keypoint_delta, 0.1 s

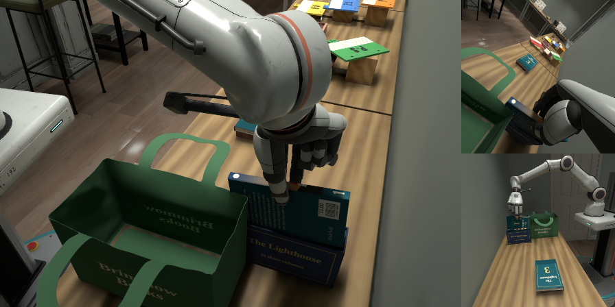R 83 409 399, 8 99 -9, 35 5 93, 11, tips 21 53 175, 33 85 177, 9 85 177, -14 61 80, -31 59 72. Base. Camera 631, 0 65 76, 100 0 0

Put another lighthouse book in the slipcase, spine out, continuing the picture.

R506504500498502510490501490t502524491i498482493m499484492r500500500l500500500 B500500500
